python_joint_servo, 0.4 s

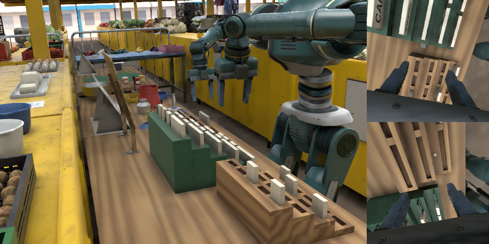R joints 82 83 -99 132 -95 71 -42, 309 -288 181, 0 17 -98, -100 0 0, 66. L joints 99 60 -95 117 -79 81 -33, 401 207 282, 0 -18 -98, -100 0 0, 66. Torso joints 484. Base. Camera 822 1102 516, -28 -92 -29, -95 30 -5
right.servo_j([1.437, 1.456, -1.720, 2.298, -1.650, 1.241, -0.739])
right.gripper.move(0.066)
left.servo_j([1.727, 1.040, -1.664, 2.043, -1.380, 1.421, -0.578])
left.gripper.move(0.066)
torso.move(0.484)
base.move(0.000, 0.000, 0.000)

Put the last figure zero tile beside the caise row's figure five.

left.servo_j([1.727, 1.045, -1.664, 2.043, -1.379, 1.426, -0.583])
